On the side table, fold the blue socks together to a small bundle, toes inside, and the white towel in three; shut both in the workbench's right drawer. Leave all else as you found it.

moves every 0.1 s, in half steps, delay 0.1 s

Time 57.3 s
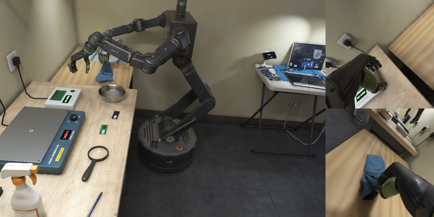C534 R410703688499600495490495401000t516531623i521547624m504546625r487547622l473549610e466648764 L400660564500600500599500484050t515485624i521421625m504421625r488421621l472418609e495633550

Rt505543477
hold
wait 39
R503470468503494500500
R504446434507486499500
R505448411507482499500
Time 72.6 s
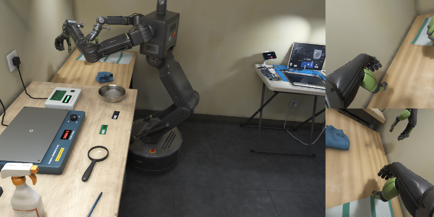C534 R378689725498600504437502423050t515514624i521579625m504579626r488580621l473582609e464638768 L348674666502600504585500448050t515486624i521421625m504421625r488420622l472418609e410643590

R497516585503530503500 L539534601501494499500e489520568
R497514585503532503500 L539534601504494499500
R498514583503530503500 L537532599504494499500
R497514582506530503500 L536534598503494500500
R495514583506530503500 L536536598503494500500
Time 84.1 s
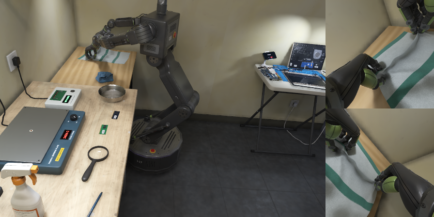C534 R378703786498599514401500489000t518541625i523554627m503544624r488547622l473549609e477641779 L370716742504599511592501461016t515470625i521443626m504435625r487441621l472440609e423648659

Lt500494500i500506500m500504501r500505500l500504500
Lt500494499i500506499m500504500r500505500l500504500
Lt500494499i500507498m500504500r500505500l500504500
Lt500494500m500504501r500505500l500505500
Lt500499500m500504501r500505500l500505500
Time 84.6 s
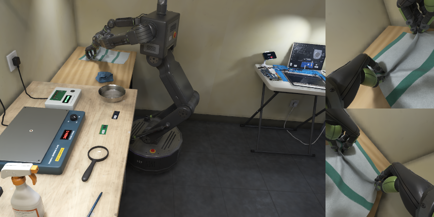C534 R378703786498599514401500489000t518541625i523554627m503544624r488547622l473549609e477641779 L371716742504599511592501461004t515465625i522450625m504442625r487448622l472446609e424648659

Lm500504501r500504500l501504500
Lt500500499m500505500
Li499503499m500505500
Lm500504500
Li499500500m500504500
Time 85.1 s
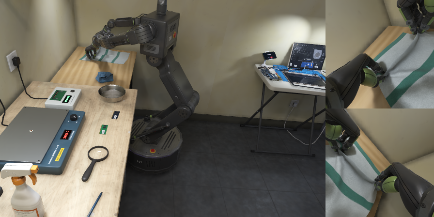C534 R378703786498599514401500489000t518541625i523554627m503544624r488547622l473549609e477641779 L370716742504599511592501461002t515466625i522451625m504448625r487453622l473451609e423648659

Lm500504500
Lm500504500
Lt501484495i499508497m500502499
Lt504468486i498517492m500506496
Lt507454473i497525486m501510493
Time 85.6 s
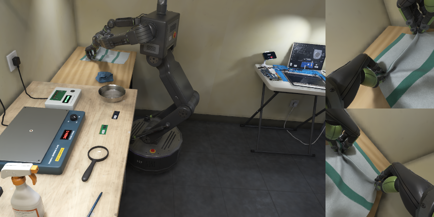C534 R378703786498599514401499489000t518541625i523554627m503544624r488547622l473549609e477641779 L370716742504599511592501461000t515466625i521451625m504451625r487453622l473451609e424648659

Lt507454473i497525486
hold
Li497527486
Lm503512494
L509492492t507454473i496528485
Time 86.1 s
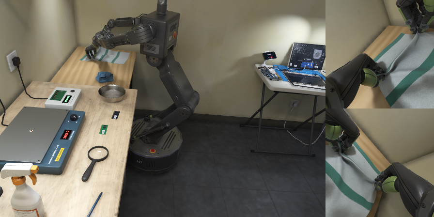C534 R378703786498599514401499489000t518541625i523554627m503544624r488547622l473549609e477641779 L371716742504599511592501461000t515464624i521450626m502451624r487453621l473451609e424648659

L517474489
L523458490t507455474i497526486
L523452490t505461480i497522489m499511495e474482472
L522452491t503468486i497518491m499509496
L522454491t502476491i498515494m500506498
